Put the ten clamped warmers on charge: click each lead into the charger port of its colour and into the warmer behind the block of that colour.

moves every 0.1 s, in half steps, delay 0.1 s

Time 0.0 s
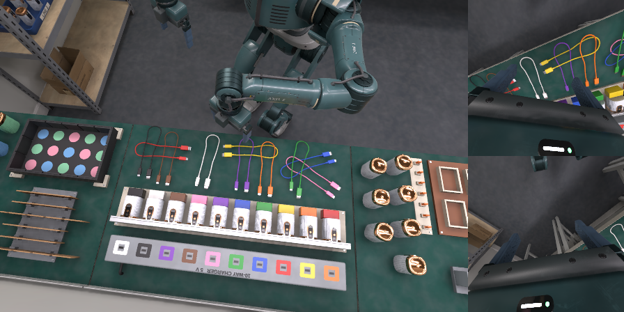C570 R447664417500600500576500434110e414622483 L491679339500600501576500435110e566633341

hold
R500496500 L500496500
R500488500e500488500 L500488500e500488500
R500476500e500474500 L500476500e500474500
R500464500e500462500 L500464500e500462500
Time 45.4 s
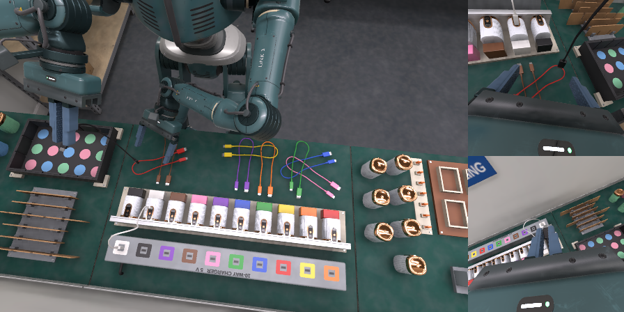C570 R416609298478565427405502531010e355588346 L428688322459562433414498551100e507626318

hold
hold
hold
hold
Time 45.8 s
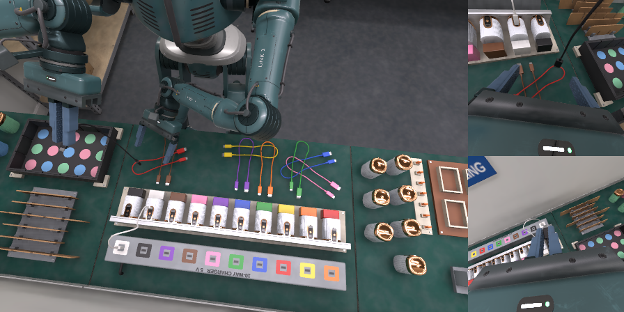C570 R416609298478565427405502531010e355588346 L428688322459562433414498551100e507626318

hold
hold
hold
hold
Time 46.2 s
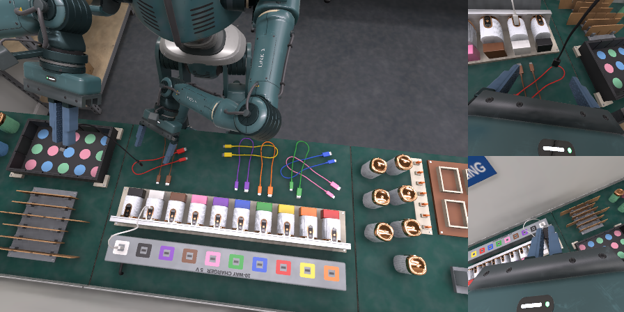C570 R416609297478565427405502531010e355588346 L428688322459562433414498551100e507626318

hold
hold
hold
hold
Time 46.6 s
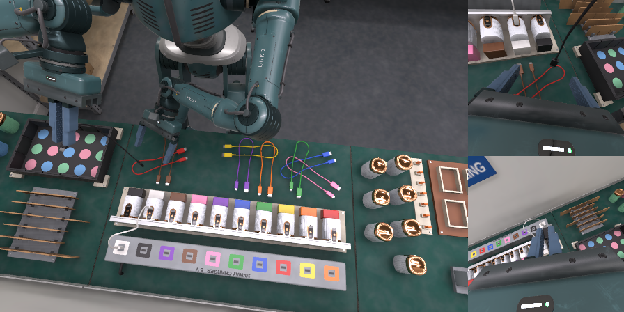C570 R416609297478565427405502531010e355588346 L428688322459562433414498551100e507626318

hold
hold
hold
hold
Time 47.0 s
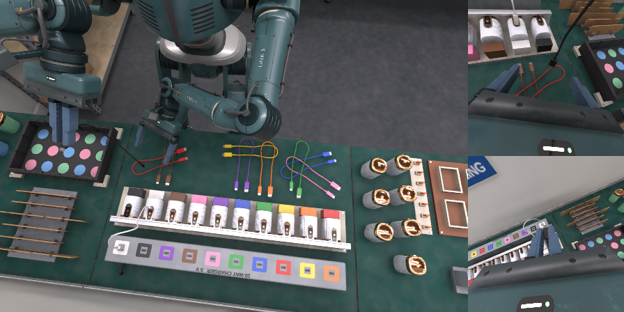C570 R416609297478565427405502531010e355588346 L428688322459562433414498551100e507626318

hold
hold
hold
hold
